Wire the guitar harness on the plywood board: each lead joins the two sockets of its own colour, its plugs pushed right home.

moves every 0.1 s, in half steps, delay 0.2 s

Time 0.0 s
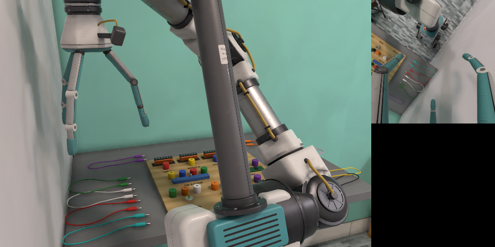C518 R458546382500600500409500459175t500404700i583548700m417548700e523516430

R499498497
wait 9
R499500497
hold
Re501498507
R499500497
Re505490509
R499502497e505490509
Re507486509
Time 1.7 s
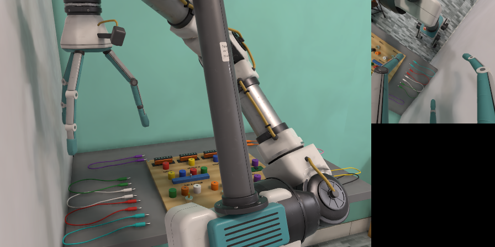C518 R458546382500600500409500459175t500404700i583548700m417548700e523515430

Re509484510
Re510480508
Re511478509
Re511478509
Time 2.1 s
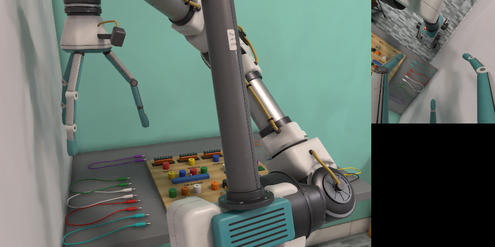C518 R458546382500600500409500459175t500404700i583548700m417548700e524512431

Re511476509
Re511474509
R499500497e514470508
Re515468506
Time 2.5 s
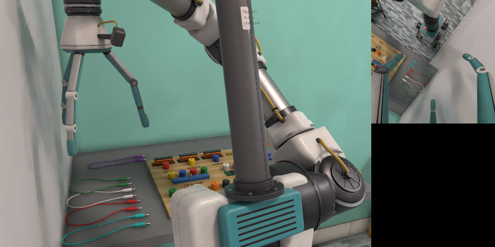C518 R458546382500600500409500459175t500404700i583548700m417548700e526508431

Re513470505
Re513472505
Re510474506
Re511472504
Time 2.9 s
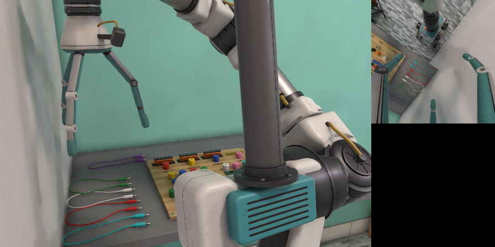C518 R458546382500600500409500459175t500404700i583548700m417548700e529502432

Re509472504
Re509470504
R499498497e509470504
Re509468504
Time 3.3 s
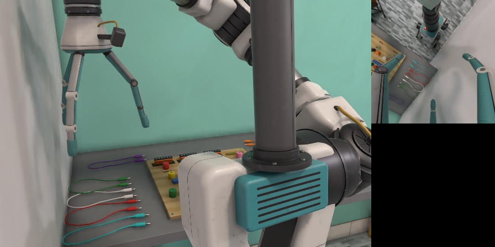C518 R458546382500600500409500459175t500404700i583548700m417548700e530497432

R500498496e509468504
Re510466502
Re507468503
Re507468503
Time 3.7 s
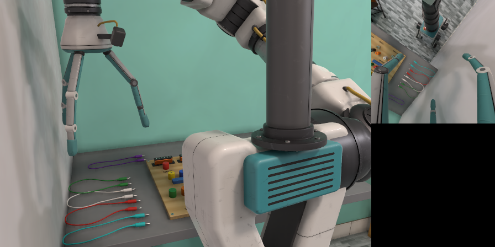C518 R458546382500600500409500459175t500404700i583548700m417548700e532491432

Re506468502
Re506470502
R499498497e503474503
Re503480503
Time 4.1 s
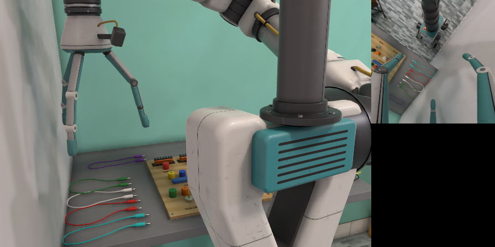C518 R458546382500600500409500459175t500404700i583548700m417548700e533486432

Re503484503
R499498497e501486503
Re502488501
R500496496
